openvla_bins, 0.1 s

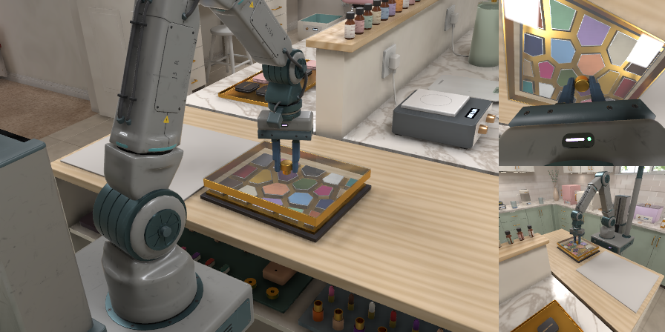R 81 -1 1122, 6 88 47, -98 -5 21, 27. Camera 609, -5 -88 -47

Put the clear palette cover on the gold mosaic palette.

128 128 128 128 128 128 40
